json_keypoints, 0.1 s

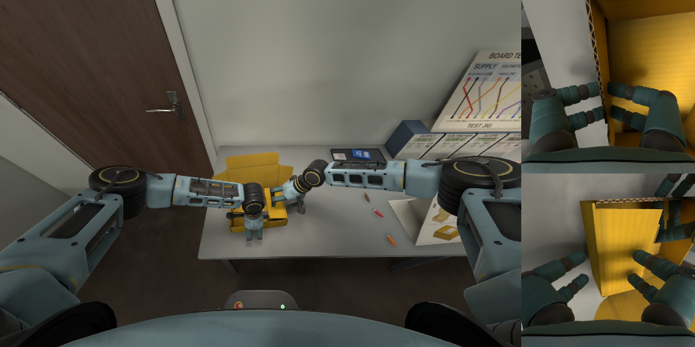R 464 -79 838, 5 41 -91, -12 91 40, 56, tips 19 -35 118, 19 38 120, -19 36 120, -19 -36 119. L 374 24 793, -4 0 -100, 100 4 -4, 0, tips 19 4 107, 19 -8 108, -19 -5 108, -19 8 108. Base. Head 0 52. Camera 129 0 1453, 61 0 -79, 0 -100 0
{"right": {"points": [458.1, -128.2, 947.6, 468.5, -113.8, 822.9, 459.2, -44.6, 853.5], "thumb": [18.6, -34.5, 117.8], "index": [18.6, 37.9, 120.1], "middle": [-18.6, 35.7, 119.5], "ring": [-18.6, -35.7, 119.1]}, "left": {"points": [379.1, 23.9, 912.7, 384.3, 24.1, 792.4, 364.4, 23.3, 793.2], "thumb": [18.6, 4.3, 107.2], "index": [18.6, -8.4, 108.1], "middle": [-18.6, -4.9, 107.6], "ring": [-18.6, 7.9, 107.8]}, "base": [0.0, 0.0, 0.000], "head": [0.001, 0.906]}

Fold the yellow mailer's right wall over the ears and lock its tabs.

{"right": {"points": [457.3, -116.6, 935.8, 467.9, -100.8, 813.1, 459.8, -42.0, 836.6], "thumb": [18.5, -28.1, 112.4], "index": [18.6, 30.4, 114.1], "middle": [-18.6, 29.7, 113.5], "ring": [-18.6, -28.8, 113.1]}, "left": {"points": [379.6, 23.9, 911.3, 384.6, 23.9, 791.0, 364.7, 23.3, 791.8], "thumb": [18.6, -1.7, 103.1], "index": [18.6, 8.4, 93.2], "middle": [-18.6, 6.1, 96.9], "ring": [-18.6, -8.2, 94.4]}, "base": [0.0, -0.1, 0.000], "head": [0.003, 0.906]}
